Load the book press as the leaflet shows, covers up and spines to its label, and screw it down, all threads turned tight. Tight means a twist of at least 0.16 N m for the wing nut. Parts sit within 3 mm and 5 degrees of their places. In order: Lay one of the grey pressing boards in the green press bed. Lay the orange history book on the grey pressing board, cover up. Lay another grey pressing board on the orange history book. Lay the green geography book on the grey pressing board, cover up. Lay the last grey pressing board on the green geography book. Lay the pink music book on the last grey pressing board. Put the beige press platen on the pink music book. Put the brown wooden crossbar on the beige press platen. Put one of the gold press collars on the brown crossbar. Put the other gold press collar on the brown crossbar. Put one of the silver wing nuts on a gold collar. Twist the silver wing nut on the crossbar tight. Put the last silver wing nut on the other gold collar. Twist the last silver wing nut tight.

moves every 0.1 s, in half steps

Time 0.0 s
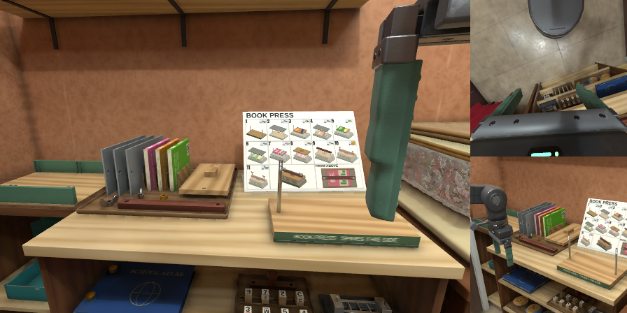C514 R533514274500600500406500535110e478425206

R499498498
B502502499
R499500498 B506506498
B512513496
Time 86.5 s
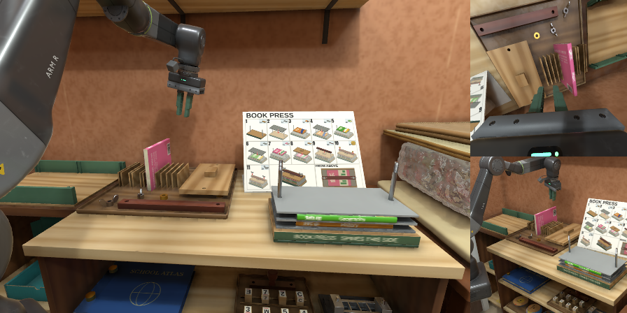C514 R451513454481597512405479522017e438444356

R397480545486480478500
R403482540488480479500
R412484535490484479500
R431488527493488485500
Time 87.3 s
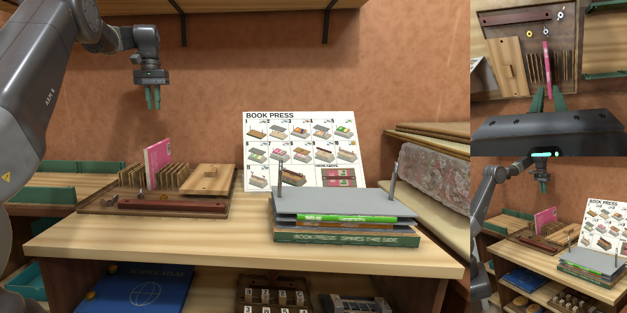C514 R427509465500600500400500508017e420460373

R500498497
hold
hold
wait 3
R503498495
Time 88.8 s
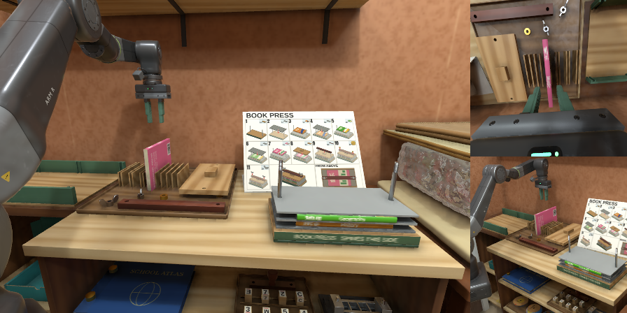C514 R427524465500600499400500507032e420460372

R502586496
R500574497
R502558499
R500540497
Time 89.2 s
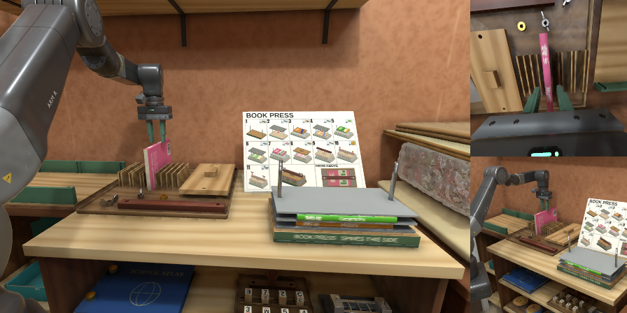C514 R427540465500600500400500507032e420462374

R500526497
R500512497
hold
hold
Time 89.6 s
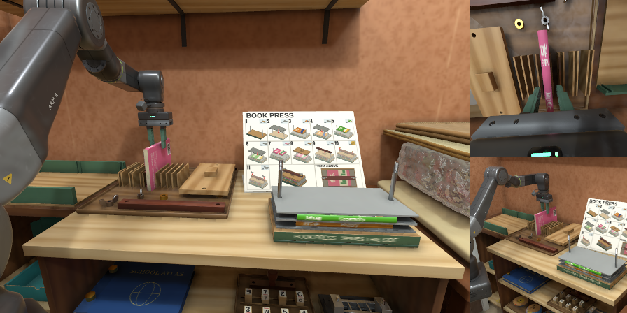C514 R427544465500600500400500507032e420463375

hold
R500498497500500500468
hold
hold
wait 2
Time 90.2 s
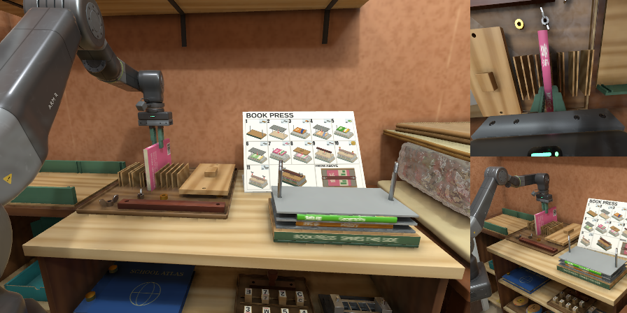C514 R427544465500600500400500507014e420463375

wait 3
R502472499
R502442499
R500410497
R505396493503500500500
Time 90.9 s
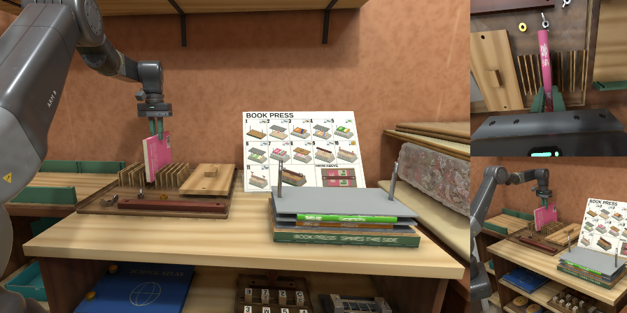C514 R427537465500600499400500507014e420461373

R527398482505506506500
R554412468509514514500
R579436454511520519500
R594458444514524522500
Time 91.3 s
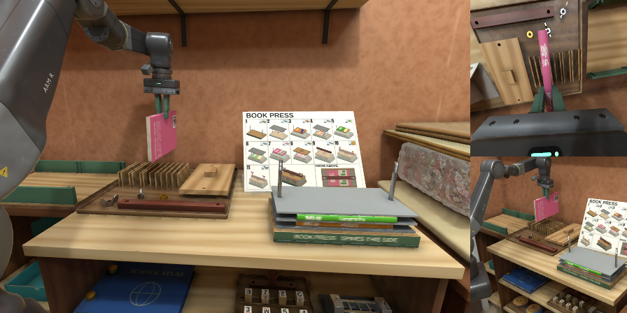C514 R437516459491599506402490516014e427450363

R601474440514526522500
R602482438515526521500
R600488436517526523500
R601492433518526521500
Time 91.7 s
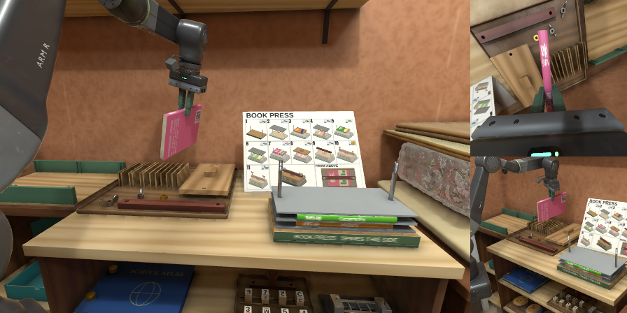C514 R459512446477595521410471532014e440439347

R602494435517528520500
R602496435517528520500
R602498435520530520500
R602500435520530520500
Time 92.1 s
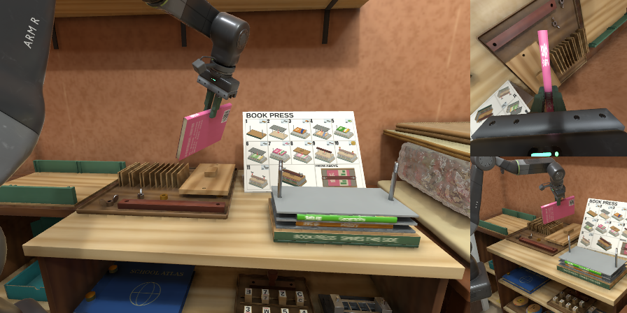C514 R479512433470588538423454544014e449433334

R602500435518530519500
R602502435520530517500
R602502435520530517500
R603504433520532517500
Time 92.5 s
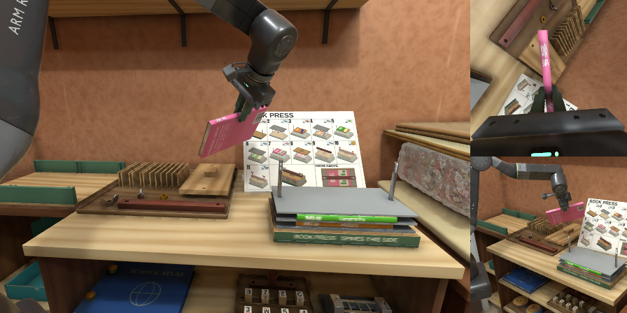C514 R504513417470574560444435552014e457432325

R605506435521532516500
R603508433523532518500
R603510433523534518500
R603512433523534518500
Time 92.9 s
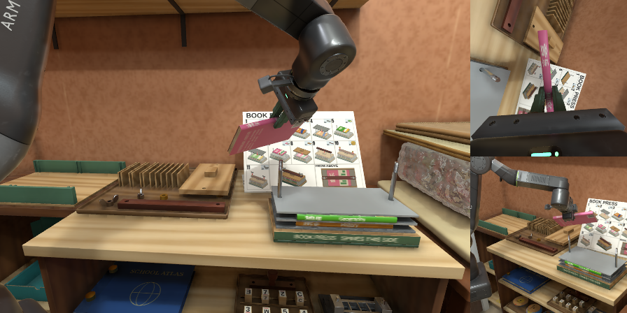C514 R528515402479559578467421551014e468433318

R601514433523532515500
R599520432523532515500
R594530428523532515500
R586544428523530515500
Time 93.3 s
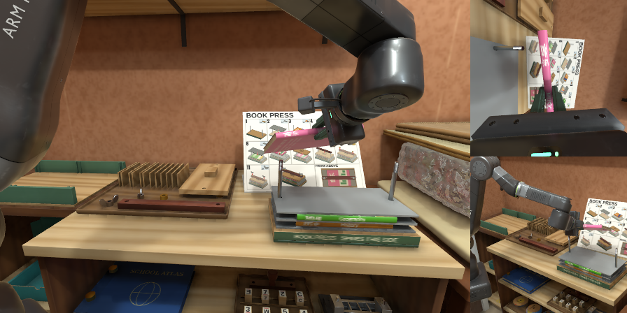C514 R550520387494543590488410542014e481438311

R563564431519526513500
R538580439515520511500
R513582460511512507500
R502576480
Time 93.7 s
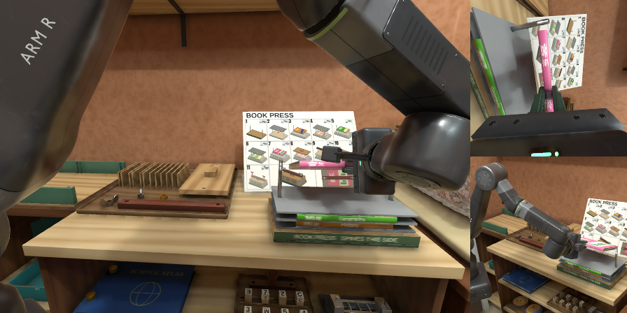C514 R560537374505532595501405532014e495447307

R497560497503500500500
R497540505
R495518504
hold
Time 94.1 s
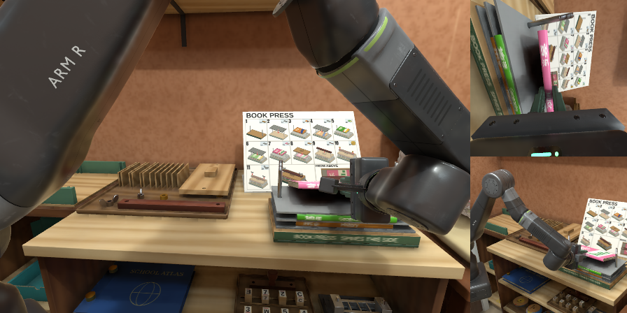C514 R560547375505531595502405531014e501452308

hold
hold
R497498500503500500500
hold
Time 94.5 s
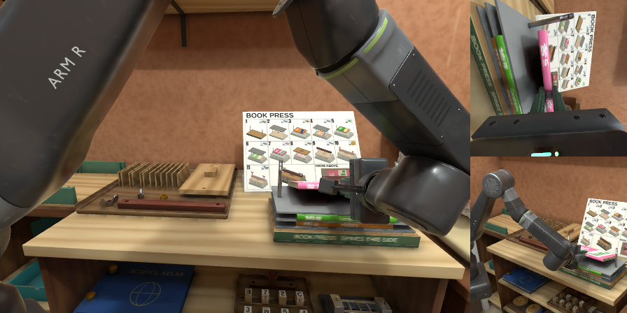C514 R560547375505531595502405531014e501452308

R499496498
hold
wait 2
R496496501
R494496502
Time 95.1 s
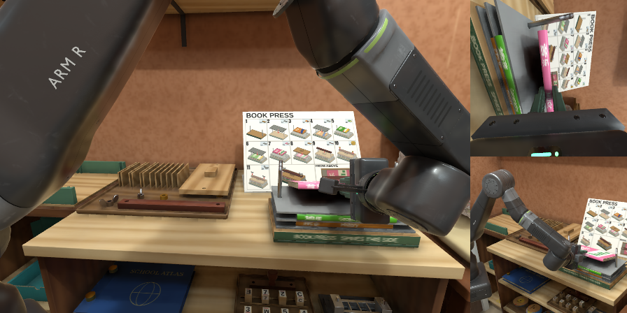C514 R560547375505531595502405531014e501452308

hold
hold
hold
R497502500
R497504500503502500500
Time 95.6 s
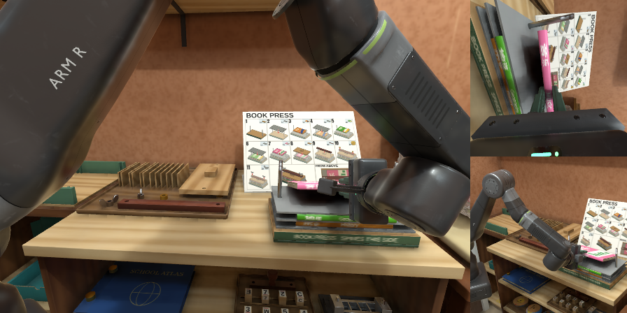C514 R559548375506531595502405531014e501452308

R497502500
hold
hold
R497500500500500500522
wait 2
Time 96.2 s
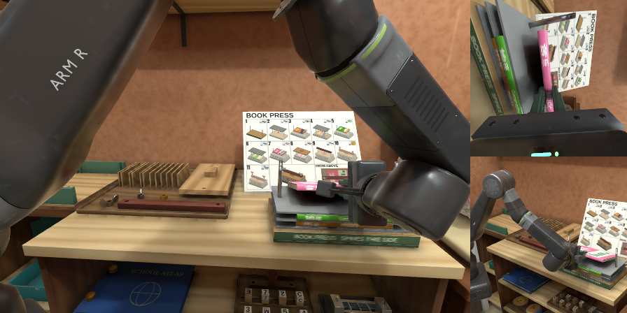C514 R559548375506530595502405530014e502453308

hold
hold
hold
hold
R497502497494500500500
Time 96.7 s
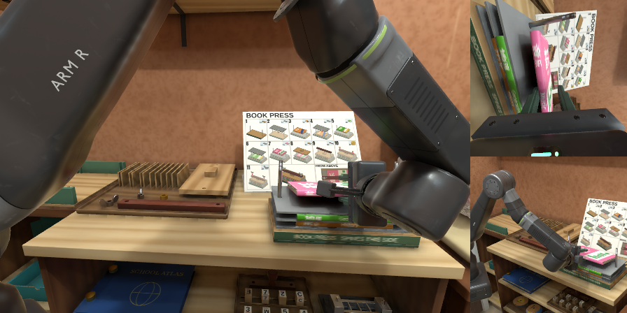C514 R559549375506531595502405531036e502453308

R498510494487500500500
R498512494484500500500
R498512494484500500500
R498512494484500500500
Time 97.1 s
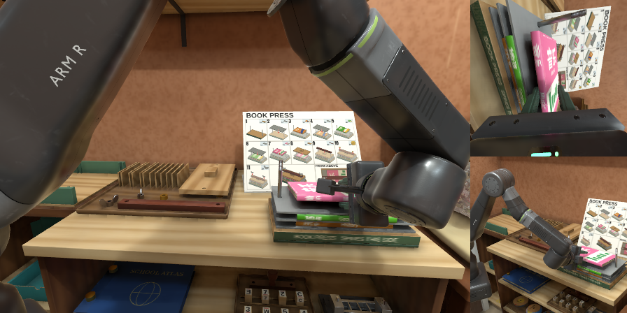C514 R559552374506542591503409542036e500452309

R498512491486500502500
R497508484
R496502480497500500500
R496500477
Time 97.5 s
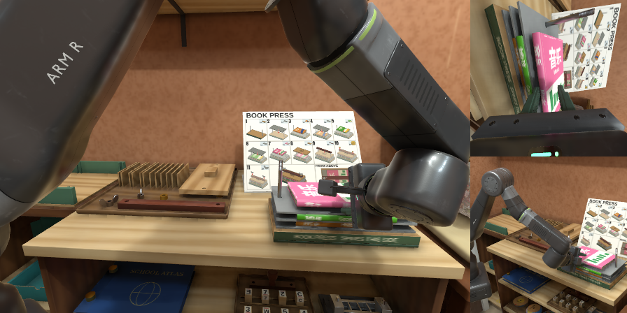C514 R559554371505546588503411546036e499451309

R496498480
R497498487
R497498497
R498498507
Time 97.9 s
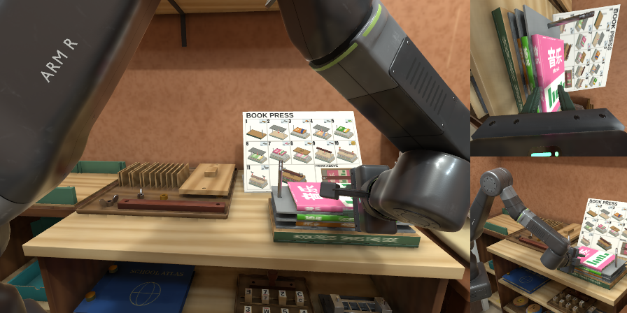C514 R559554369506546588503411546036e499450307

R499498511
R498498510
R498498507
hold
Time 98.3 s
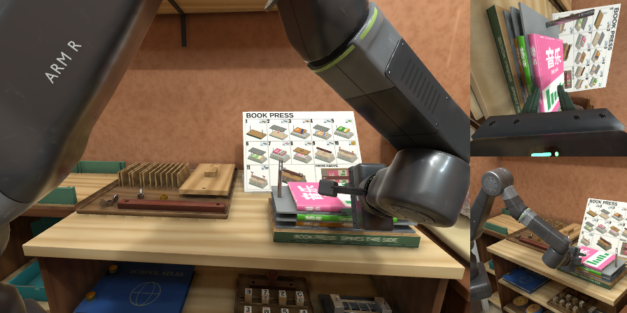C514 R559554371505546588503411546036e499451309

R498498501
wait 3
R495488478
R492476460500498497500
R483460467499484490500
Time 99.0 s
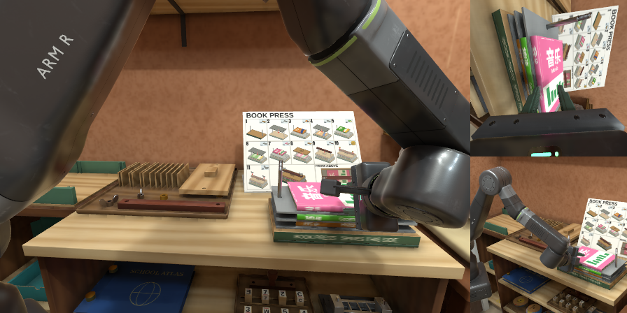C514 R559551366505546588502411546036e498449306

R472452495500468482500
R463456531499456474500
R458466559500448469500
R455478577500444469500
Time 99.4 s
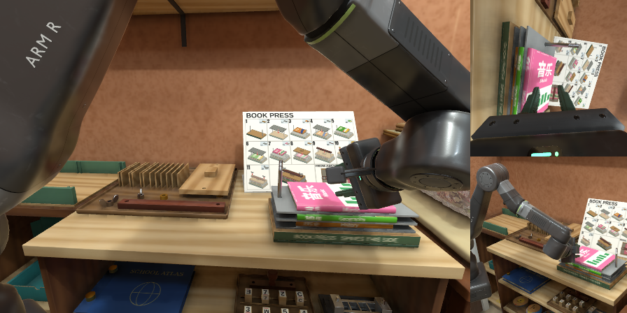C514 R552542372487548587472414543036e494446309

R453488584500444469500
R451496588500444469500
R451500588501444470500
R449504588501446470500
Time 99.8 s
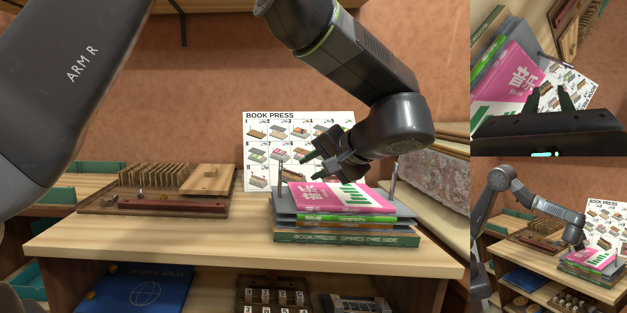C514 R542541391463554576438425524036e494450322

R446504585500446469500
R441506579500444469500
R438506576500446469500
R436508573500446469500
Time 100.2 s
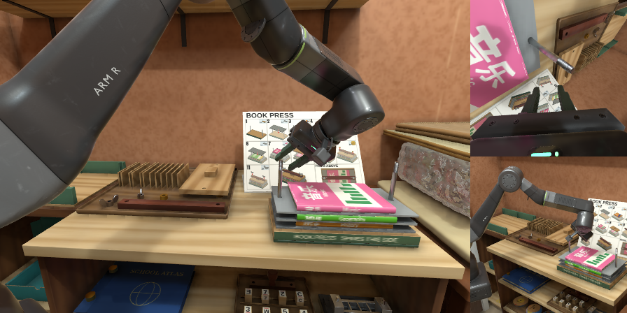C514 R530543409449565556419442493036e490454337

R435508568500446469500
R432510565500446469500
R430510562501446467500
R430508559500446466500
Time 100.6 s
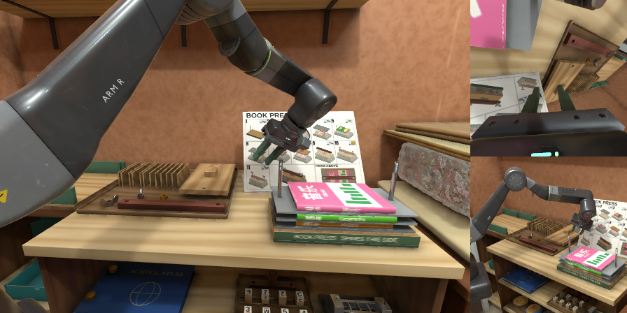C514 R516546424447578534417462458036e482457350

R428510558500448466500
R428510558500448466500
R428510558500448466500
R427510556502448465500
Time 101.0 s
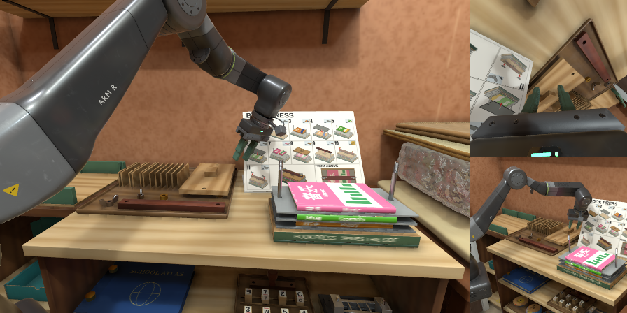C514 R500548437459590514434481427036e469460362

R427510556502448465500
R430512557502448465500
R433514560500448466500
R440512559501450467500
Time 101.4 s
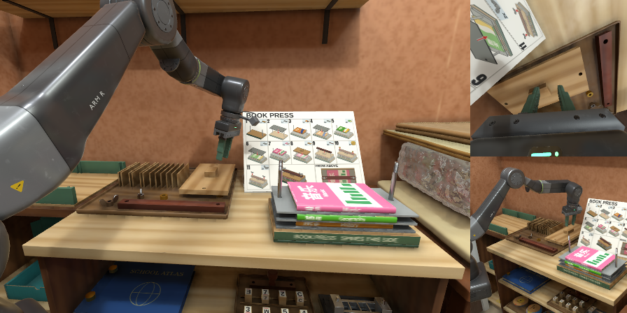C514 R485551450482598502465495407036e454463371

R447512555501456470500
R460508542502466477500
R472506529501476486500
R486502512501488492500
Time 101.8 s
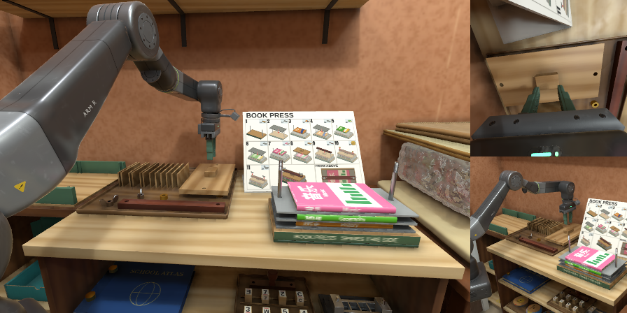C514 R477553460498600500489499401036e445468378

hold
hold
hold
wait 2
R503498497
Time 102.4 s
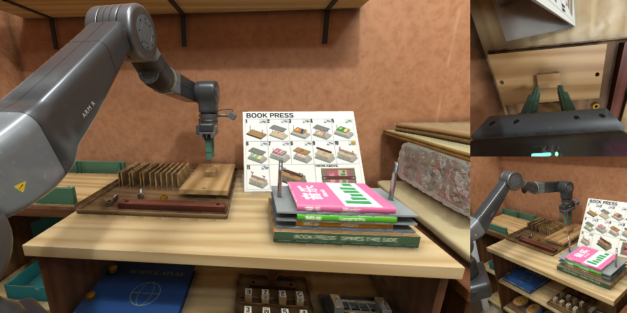C514 R476553461500600500492500400036e444468378

R505498496
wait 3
R500498497500500500540
R500498497500500500540
R500498497500500500540
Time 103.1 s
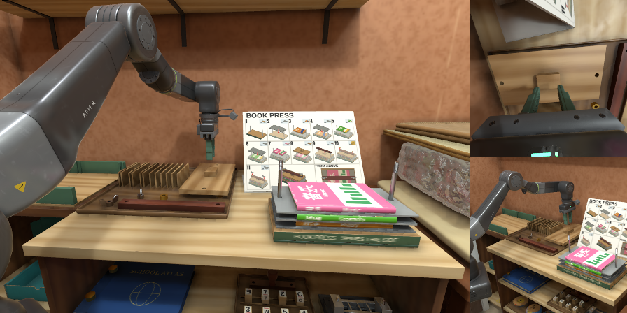C514 R476553461500600500492500400036e444468378

R500498497500500500540
R500498497501500502540
R500498497501500502534
hold
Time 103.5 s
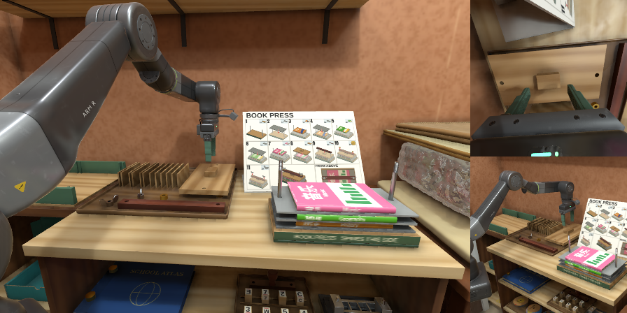C514 R476553461500600500492500400076e444468378

hold
hold
hold
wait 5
R502520499
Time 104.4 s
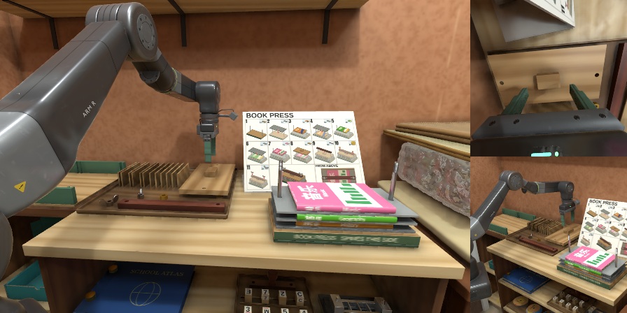C514 R476554461500600500492500400085e444468378

R503544497500500497500
R503556497
R500554497
R500542497
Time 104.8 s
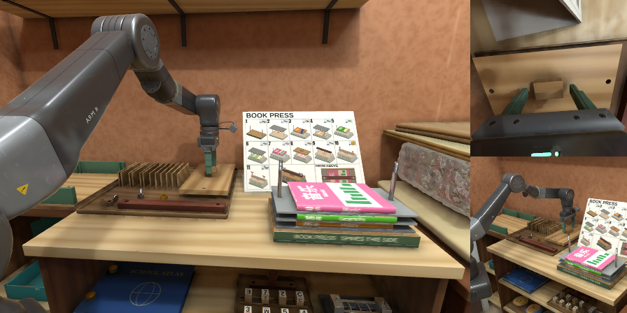C514 R476566461501600500492500400085e445472380

R500528497
R500512497
hold
hold
R500496497501500502460
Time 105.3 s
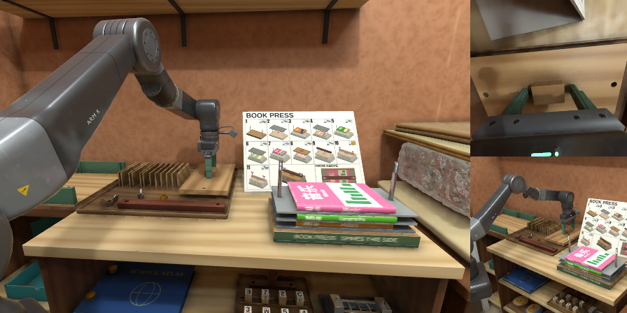C514 R476569461501600500492500400085e445473381

R500498497501500502460
R502498499500500500460
hold
R499498498500500500460
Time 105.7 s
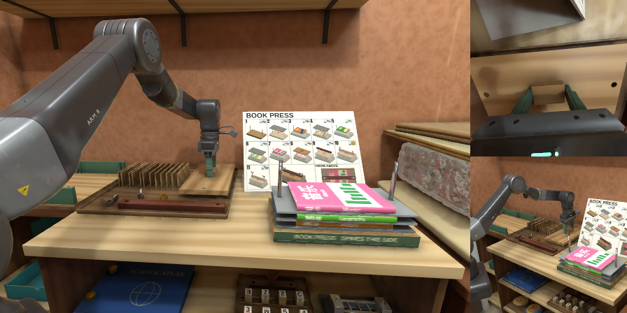C514 R477569461500600500492500400061e445473381

R500498497500500500490
R500498497500500500490
R500498497500500500490
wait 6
R500472497
R499442496
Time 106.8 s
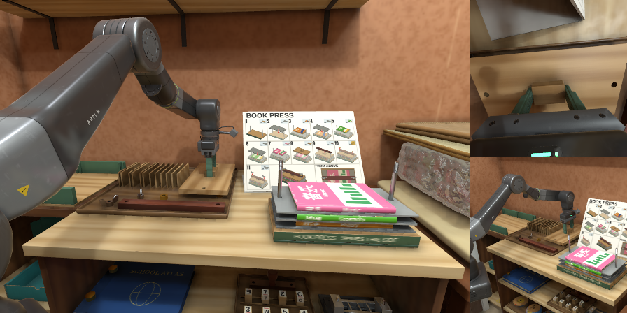C514 R476567461500600500492500400060e445473381

R494412487500502500500
R488396471498506501500
R479396444497514505500
R471408420495520507500
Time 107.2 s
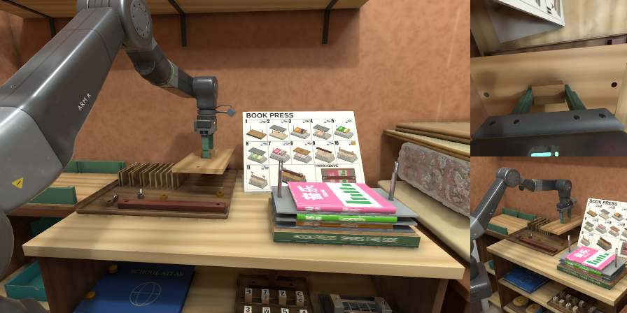C514 R474550457500600499489499401060e443461372

R473418403494524505500
R482424398492528506500
R507432397492534506500
R537440401494540502500
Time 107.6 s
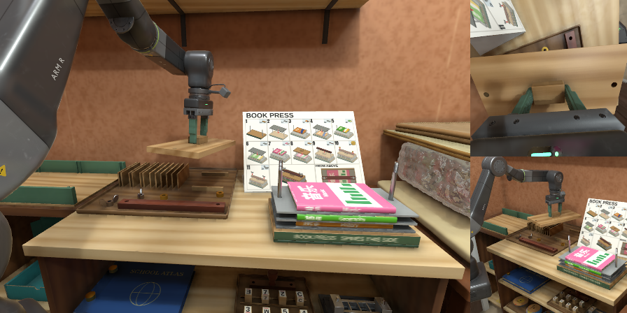C514 R470532433493600494466492406060e441444355

R568450413494544500500
R591460428496544498500
R607470441497544497500
R614474446499544496500
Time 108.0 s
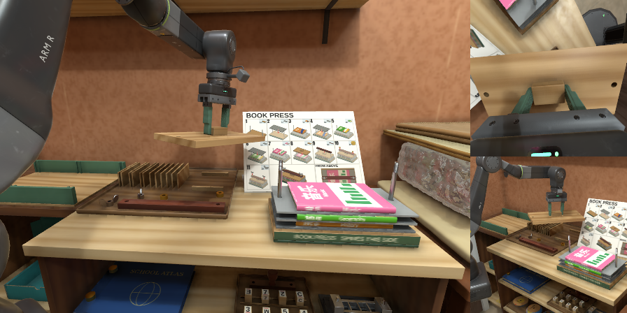C514 R488524417492600494436491423060e447438344

R615476450499544496500
R615476450500542497500
R615480453500542497500
R615482453500542494500
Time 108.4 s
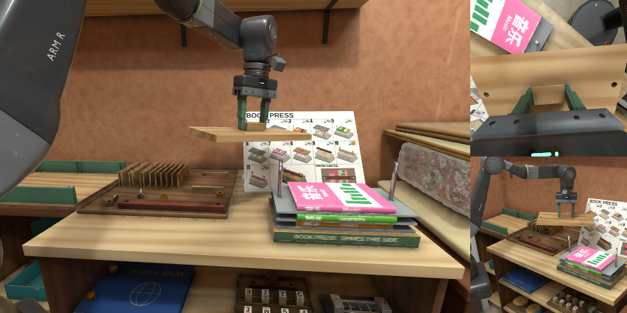C514 R513519406493600496415492448060e458439340

R615484453500542494500
R615484453500542494500
R615488453500542494500
R612492453500540494500
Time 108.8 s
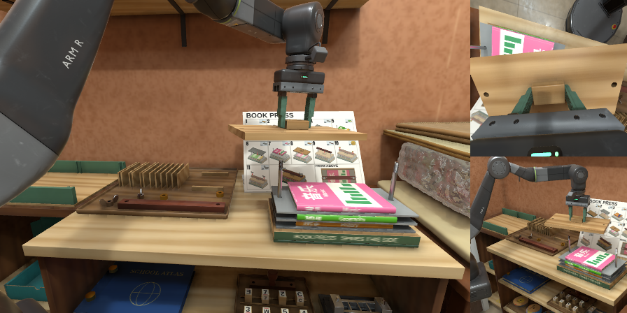C514 R539517396496600498402496479060e470443339

R606504455502538493500
R596518458502536493500
R564530470502524496500
R531538484500512497500
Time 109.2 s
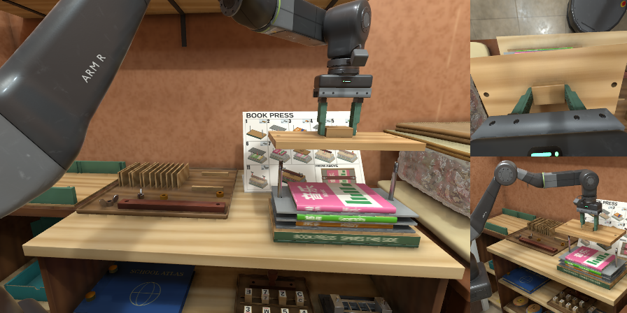C514 R559522387499600500400499504060e481449338

R509538495
R500532500
R497518500500500500500
R494502500
